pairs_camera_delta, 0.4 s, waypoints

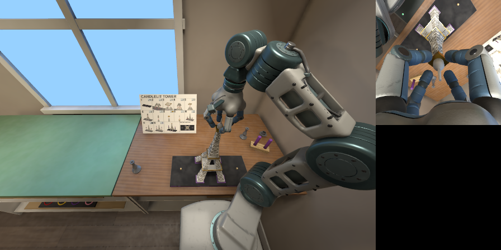R 128 -3 488, -3 67 74, -1 -74 67, 38, tips 0 -28 157, 29 0 157, 0 29 157, -29 0 157. Base. Head 0 45. Camera 754, 0 -71 -71

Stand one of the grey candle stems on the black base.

position x=+8 y=-40 z=-30 rotation rx=+7.8 ry=-2.8 rz=+6.8 grip=+1 thumb thumb_x=+0 thumb_y=-2 thumb_z=+0 index index_x=+2 index_y=+0 index_z=+0 middle middle_x=+0 middle_y=+2 middle_z=+0 ring ring_x=-2 ring_y=+0 ring_z=+0 | base forward=+0 left=+0 turn_left=+0.0
